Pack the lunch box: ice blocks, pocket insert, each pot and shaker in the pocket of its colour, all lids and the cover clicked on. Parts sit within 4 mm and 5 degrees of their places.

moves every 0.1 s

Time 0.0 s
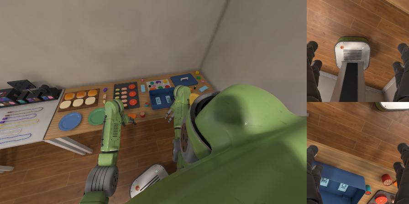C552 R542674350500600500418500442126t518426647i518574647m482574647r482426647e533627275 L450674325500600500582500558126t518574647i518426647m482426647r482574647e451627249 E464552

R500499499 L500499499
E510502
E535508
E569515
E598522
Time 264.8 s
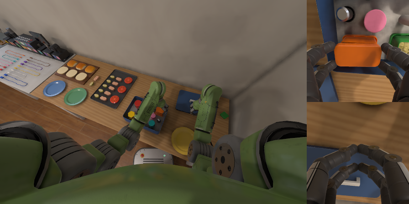C560 R576675326500600500401500516000t518493646i518506646m482506646r482493646e552630254 L511682334508600496409509541074t518545646i518455647m482454647r482546647e467637273 E500560

L499513499
L499509499t500496500i500508500m500508500r500491500
L499505499t500499500i500503500m500503500r500497500
Lt500501500i500499500m500499500r500501500
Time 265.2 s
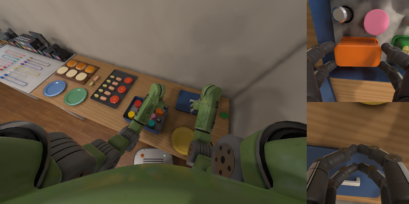C560 R576675326500600500401500516000t518493646i518506646m482506646r482493646e552630254 L511685334508600496409509541076t518546647i518455647m482454647r482546647e467639272 E500560

Lt500501500i500499500m500499500r500501500
Lt500502500i500498500m500498500r500502500
Lt500502500i500498500m500497500r500502500
Lt500506500i500494500m500494500r500505500
Ri500497499 Lm500496500
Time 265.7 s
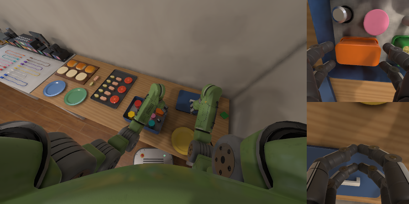C560 R576675326500600500401500516000t518493646i518506646m482506646r482493646e552630254 L511685334508600496409509541083t518550647i518451647m482450647r482549647e467639272 E500560

Lm500497500
Lt500501500
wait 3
Ri500497498
Lm500498499
hold
hold
L501495499502499505500
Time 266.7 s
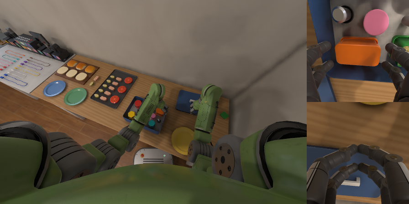C560 R576675326500600500401500516000t518494646i518507646m482506646r482493646e552630254 L511685334508600496409509541089t518553647i518448647m482448646r482552647e467639272 E500560

L502490498504499508500t500497500i500502500m500503500r500498500
L502491499503500506500t500491500i500508500m500509500r500492500
Lt500488500i500512500m500513500r500489500
Ri500496499 L500499499i500512500m500513500r500489500
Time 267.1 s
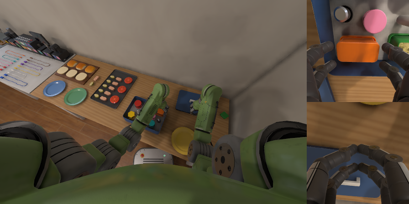C560 R576675326500600500401500516000t518494646i518507646m482506646r482493646e552630254 L511682334500600500409500541075t518545647i518454647m482455646r482546647e469637272 E500560

Lt500495500i500512500m500513500r500488500
Lt500496500i500505500m500505500r500490500
L499499499501500500500t500496500i500505500m500505500r500495500
Lt500496500i500504500r500496500
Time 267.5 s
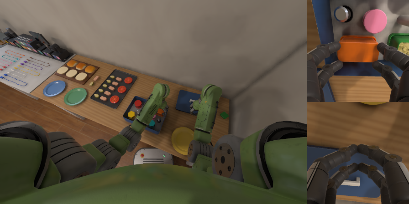C560 R576675326500600500401500516000t518493646i518506646m482506646r482493646e552630254 L512682334500600500409500541058t518538647i518464647m482465646r482534647e469638272 E500560

Lt500495500i500504500
Lt500499500i500501500m500500501r500499500
Lt500496500i500506499m500506500r500493499
Lt500498500i500501500m500501500r500499500
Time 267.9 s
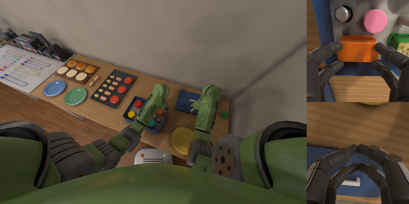C560 R576675326500600500401500516000t518493646i518506646m482506646r482493646e552630254 L511682334500600500409500541051t518534647i518468647m482468647r482531647e469638272 E500560

L499500500t500497499i500504499m500504499r500496499
L499504499t500499500i500498500m500498500r500503500
L499508499
L499511499
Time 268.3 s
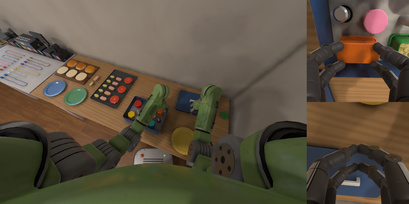C560 R576675326500600500401500516000t518493646i518506646m482506646r482493646e552630254 L512684334500600500409500541047t518532646i518469646m482469646r482530646e469638272 E500560

L499512499
L499516498
L498518499
L498518499i500498502m500497501
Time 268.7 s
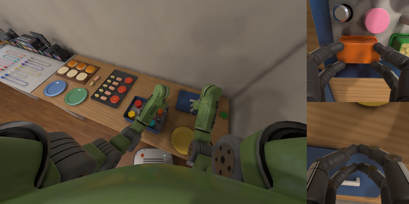C560 R576675327500600500401500516000t518493646i518506646m482506646r482493646e553630256 L512685336501600502409500541047t518533646i518470645m482470646r482532646e469638274 E500560

Li500497502r500501501
hold
Li500496503m500496502
R502501502 L497517499t500502502i500493503m500493502r500504502
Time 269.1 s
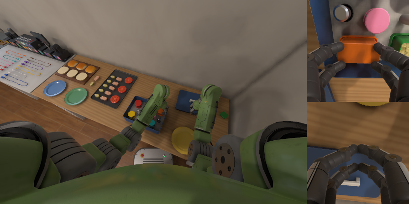C560 R576675327500600501401500516000t518493646i518506646m482506646r482493646e553630256 L513685336500600501409500541047t519533646i518470645m482470646r482532646e470638274 E500560

R509502503500505500500t500500499i500499499m500499499r500501499 L497509499i500492503m500492502r500505502
R517504504500511500500t500496500i500503500m500504501r500496501 L495499499i500491503m500491502
R525505504500516500500t500493500i500508500m500509501r500491501 L484487499t500504500i500491502m500491501r500506501
R528505503500518499500i500506501m500507501r500493501 L471477498i500492501m500493500r500505500
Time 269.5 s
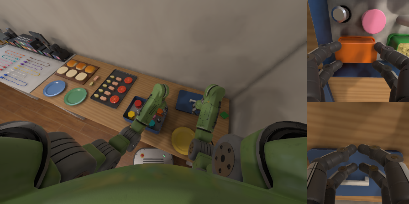C560 R582677326499600500404499529004t518490646i518509646m482510646r482490646e553631256 L509682334500600500409500541056t519535648i518463648m482463648r482536648e468638271 E500560

R528504500501519499500t500494501i500507501m500507501r500493501 L458478497500500500500t500500499i500500499m500501499r500500499
R528504499501519499500m500505500r500495500 L448488496i500504498m500504499r500498499
R528505500501519499500t500496500i500505500m500504500r500496500 L443496497
R529506502501519499500r500497500 L443498498t500497500r500497500
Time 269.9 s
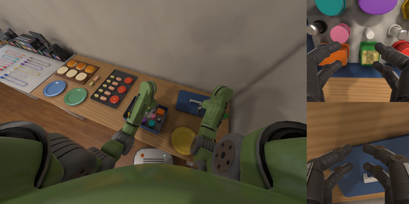C560 R594679327500600501416500554017t518483647i518516647m482517647r482483647e558632261 L491677334501600500409500541055t519535647i518464647m482464647r482535647e460638267 E500560

R529506502501519499500t500496500i500504500m500504500r500496500 L443499498t500499500i500502500r500498500
R529506502501519499500i500503500m500503500r500497500 L444499496t500495499i500507499m500507499r500493499
R529505501500519499500t500496500i500504500m500504500r500496500 L444499494t500499500i500502500m500502500r500498500
R529505501500519499500 L443499493t500498500i500502500m500503500r500497500
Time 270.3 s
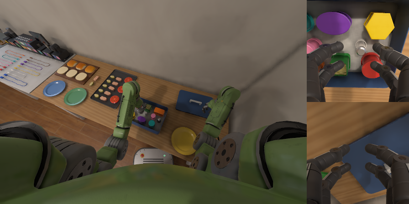C560 R607682328501600501433500574025t518479647i518520647m482521647r482479647e563633264 L468676333501600500409501541046t519531646i518469646m482468646r482531646e453638261 E500560

R529505501501519499500t500496500i500505500m500504500r500496500 L443499493t500501501i500499501m500500501r500501501
R528505502501519499500t500498500i500503500m500502500r500498500 L443499492t500501500r500501500
R528505502501519499500t500496500i500505500m500504500r500496500 L444498491t500501500
R529506502500519499500t500498500i500502500m500502500r500498500 L445499490
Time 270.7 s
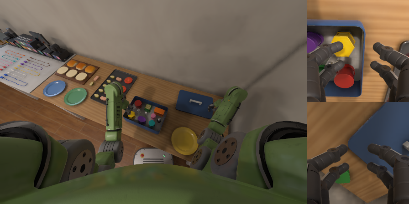C560 R619684329502600501456500590033t518475647i518525647m482525647r482475647e569632269 L445676330501600500409501541049t519532647i518468647m482468647r482531646e449638257 E500560

R529506501500519499500t500495500i500505500m500505500r500495500 L448499490
R529505501500519499500t500498500i500502500m500502500r500498500 L453499491
R529505501501519498500t500495500i500506500m500506500r500494500 L465499493
R529505502501518498500t500498500i500502500m500502500r500498500 L478499495
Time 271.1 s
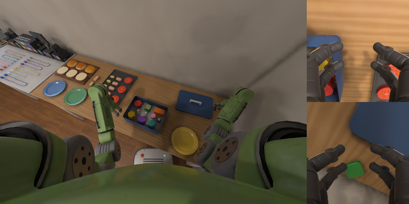C560 R631687330503600500482500598042t518471647i518529647m482529647r482471647e576631273 L427675327501600500409501541049t519532647i518468647m482468647r482532646e446637256 E500560

R528505502501518499500t500494500i500506500m500506500r500494500 L490499497
R529505502500519499500t500498500i500502500m500502500r500498500 L496499498
R529506501500519499500t500494500i500506500m500506500r500494500
R528505501500518499500t500498500i500502500m500503500r500498500
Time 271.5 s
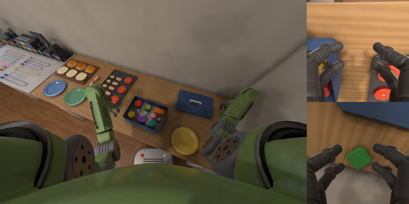C560 R643690331504600499508500600051t518466647i518533647m482533647r482467647e585627278 L424675326500600500409500541049t519532647i518468647m482468647r482532646e446636256 E500560

R523504501500515499500t500495500i500505500m500505500r500495500
R518502501500512499500
R509501500501507499500
hold
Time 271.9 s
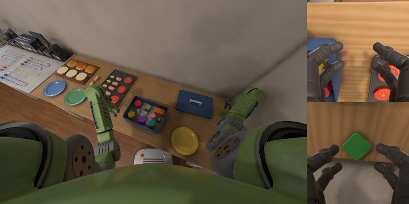C560 R651691331504600499526500597060t518462647i518538647m482538647r482462647e590623281 L424675326500600500409500541049t519532647i518468647m482468647r482532646e446636256 E500560

hold
hold
hold
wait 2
R498498499
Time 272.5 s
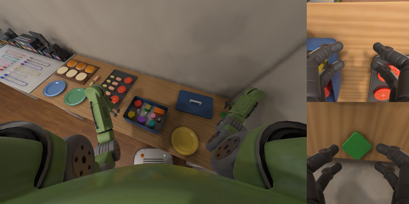C560 R651691331505600499526500597060t518462647i518538647m482538647r482462647e590623280 L424675326500600500409500541049t519532647i518468647m482468647r482532646e446636256 E500560

hold
L499500499
hold
hold
R499506499
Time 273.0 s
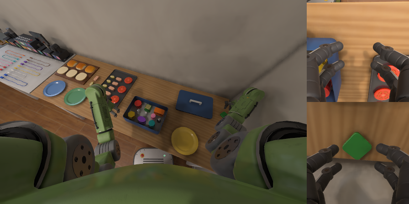C560 R651691331505600499526500597060t518462647i518538647m482538647r482462647e590624280 L424675326500600500409500541049t519532647i518468647m482468647r482532646e446636256 E500560

R499514499
R499521498
R499523498500500499500
R499519498
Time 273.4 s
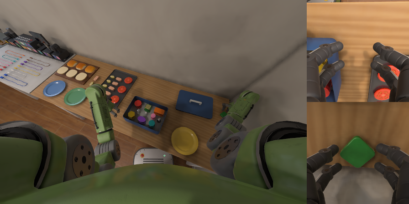C560 R651700331505600498526500597060t518462647i518538647m482538647r482462647e590624281 L424675326500600500409500541049t519532647i518468647m482468647r482532646e446636256 E500560

R499513499
hold
hold
R499500498i500501500
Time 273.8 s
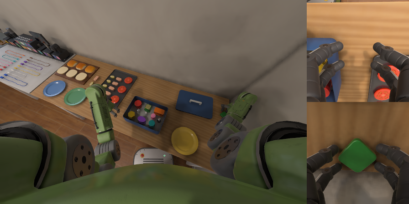C560 R651702331505600499526500597060t518462647i518538647m482538647r482462647e591624281 L424675326500600500409500541049t519532647i518468647m482468647r482532646e446636256 E500560

Rt500503500i500497500m500497500r500503500
Rt500508500i500491500m500491500r500509500
Rt500512500i500488500m500488500r500512500
Rt500511500i500488500m500489500r500511500
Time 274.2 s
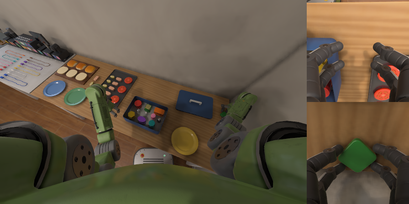C560 R651702331506600499526499597044t518471647i518531647m482529647r482471647e591624281 L424675326500600500409500541049t519532647i518468647m482468647r482532646e446636256 E500560

Rt500505500i500495500m500494500r500506500
R499500499t500501499m500498499r500502499
Rt500505499i500494499m500492498r500507498
Rt500509497i500489497m500487496r500512496
Rt500510497i500486496m500485496r500515496
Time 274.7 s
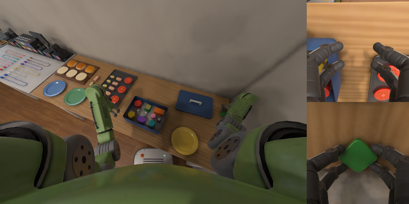C560 R651702331505600499526499597039t519473646i518529647m482528647r482474646e591624281 L424675326500600500409500541049t519532647i518468647m482468647r482532646e446636256 E500560

Rm500485496r500513496
hold
hold
R495490499r500512497
R490481500499498500500
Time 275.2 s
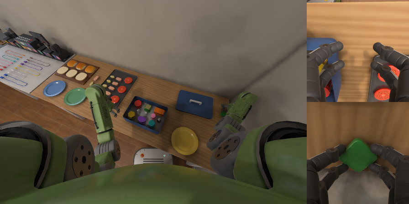C560 R649700331506600499526500597038t519474646i518528646m482527646r482475646e590625281 L424675326500600500409500541049t519532647i518468647m482468647r482532646e446636256 E500560

R479476501499491500500
R468477501499485500500
R463482501499483501500
R464487502499482501500
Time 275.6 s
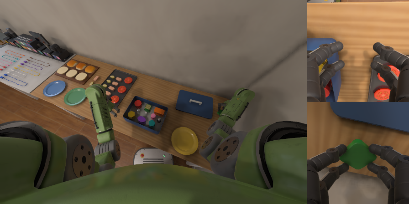C560 R638692332506600499506501600034t519475646i518526645m482525646r482476646e582629277 L424675326500600500409500541049t519532647i518468647m482468647r482532646e446636256 E500560

R464491503499481500500
R461491503499481500500
R455491503499481500500
R450490502499481501500
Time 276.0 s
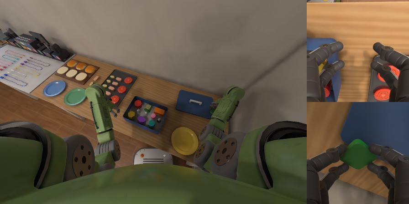C560 R621689333507600499479502598034t519475646i518526645m482525646r482476646e572633273 L424675326500600500409500541049t519532647i518468647m482468647r482532646e446636256 E500560

R446491502498481500500
R444491503499482500500
R445492503499482500500
R447492503499482501500
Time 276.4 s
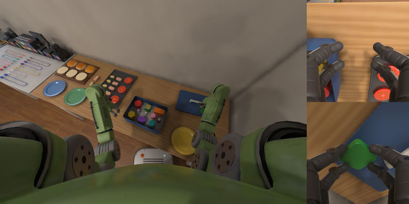C560 R599685335508600499454504589034t519475646i518526645m482525646r482476646e561635267 L425675327500600500409500541049t519532647i518468647m482468647r482532646e446636257 E500560

R449492503499482501500
R450493503499481500500
R450493503499481500500
R450493503499481500500
